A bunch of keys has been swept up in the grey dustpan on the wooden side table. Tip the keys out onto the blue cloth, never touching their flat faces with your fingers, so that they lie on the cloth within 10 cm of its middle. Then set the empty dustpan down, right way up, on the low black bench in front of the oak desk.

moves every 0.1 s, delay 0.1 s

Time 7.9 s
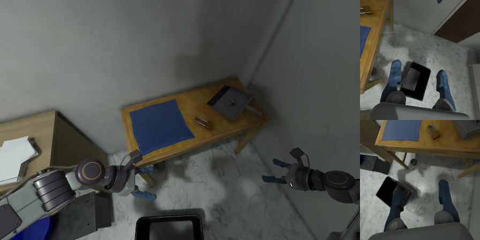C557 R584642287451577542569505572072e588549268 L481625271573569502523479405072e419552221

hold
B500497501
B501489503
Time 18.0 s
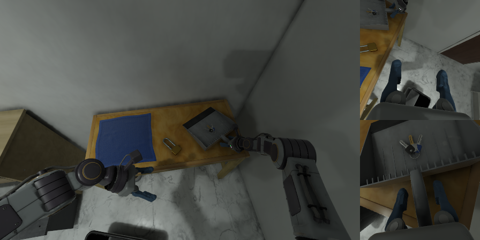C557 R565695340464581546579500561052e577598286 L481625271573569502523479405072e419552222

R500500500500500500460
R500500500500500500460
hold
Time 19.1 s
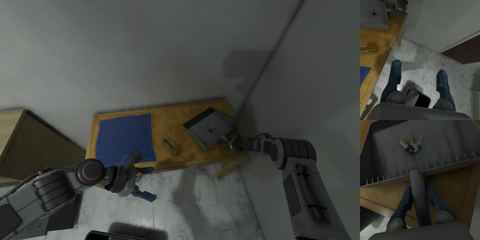C557 R565695340464582546579500561021e577598286 L481625271573569502523479405072e419552222

R500477499501500501500
R500468496502501502500e500467502
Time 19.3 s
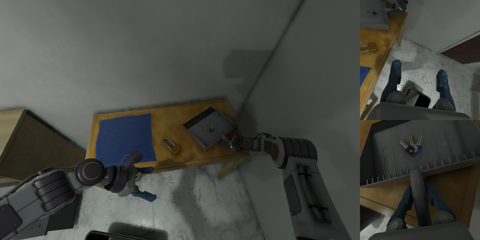C557 R565693340465582546579500561021e577596286 L481625271573569502523479405072e419552222

R500466486503503502500
R500470471502505502500
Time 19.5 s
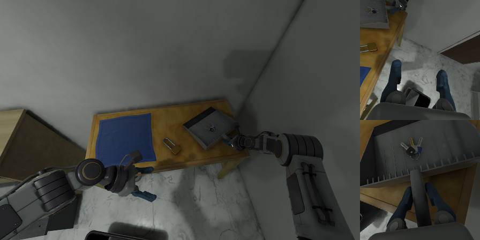C557 R565689339464581546579500561021e577591287 L481625271573569502522479405072e419552222

R500478457501507501500
R500484449500509501500
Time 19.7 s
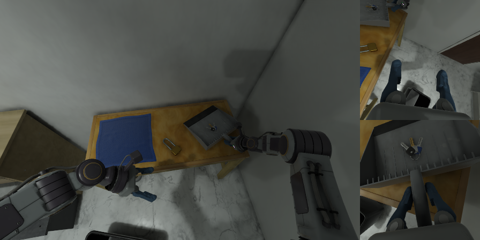C557 R565684336465580549581500559021e577585287 L481626271573569502522479405072e419553222

R500488450500508501500e503477495
R499491459500507501500
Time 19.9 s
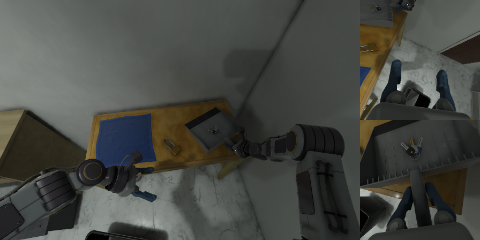C557 R565681325468580551585500553021e578577285 L481626271573569502522479405072e419553222

R499494471
R499496485
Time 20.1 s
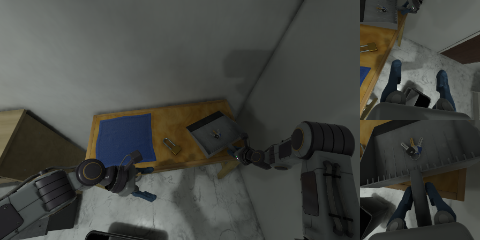C557 R566679319470580552586500551021e578575285 L481625271573569502522479405072e419552222

R500498494501501500500
hold
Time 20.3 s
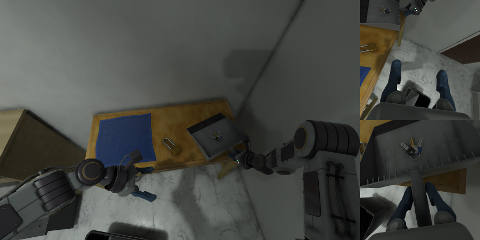C557 R565678316470580552587500549021e579574285 L481625271573569502523479405072e419552222

R500499500
R500499501501500501500
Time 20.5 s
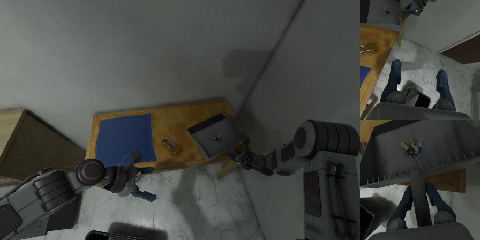C557 R566678315471580552587500549021e578574285 L481625271573569502523479405072e419552222

R500499501
R500499501502500501500
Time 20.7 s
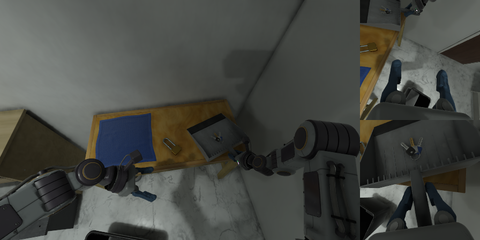C557 R566678315471580552587500549021e578574285 L481625271573569502523479405072e419552222

hold
hold
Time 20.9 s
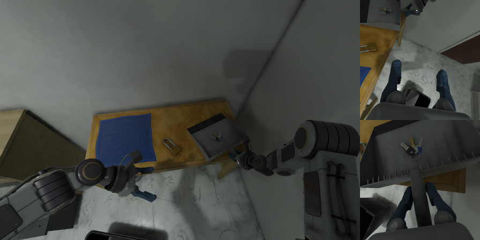C557 R566678315471580553587500549021e579574285 L481625271573569502523479405072e419552222

B500501501
B500507505
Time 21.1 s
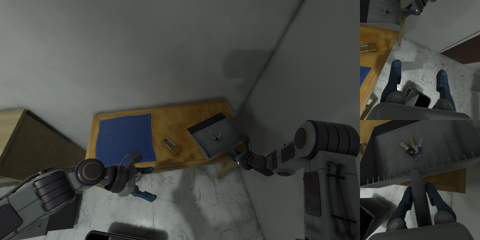C557 R566678315471580553587500549021e579574285 L481625271573569502523479405072e419552222

B499519514
B498532524
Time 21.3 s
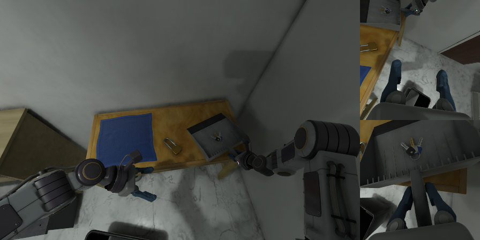C557 R566678316471580553587500549021e580574285 L481625271573569502522479405072e420552222

B497544532
B496553539
